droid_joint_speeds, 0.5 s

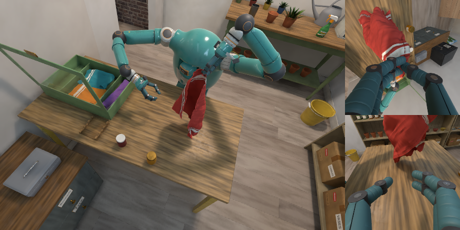R joints 83 75 -63 108 147 -46 18, 459 -60 180, -9 90 -42, 100 9 -1, 36, tips 0 -27 145, 12 26 147, -12 26 146. L joints 139 82 -57 102 -66 100 55, 439 190 490, 46 -27 -85, 87 -5 49, 0, tips 0 5 144, 12 -1 145, -12 -3 147. Torso joints 420. Base. Camera 1080 342 1021, -53 -23 -81, -52 85 9

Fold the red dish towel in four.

[-0.10, -0.09, 0.13, -0.10, -0.04, -0.11, -0.02, 0.72, 0.000, 0.000, 0.000, 0.000, 0.000, 0.000, 0.000, 0.000, 0.000, -0.02, 0.01, 0.04, 0.00, 0.05, 0.01, -0.68, 1.00, 0.000, 0.000, 0.000, 0.000, 0.000, 0.000, 0.000, 0.000, 0.000, -0.002, 0.000, 0.000, 0.000]
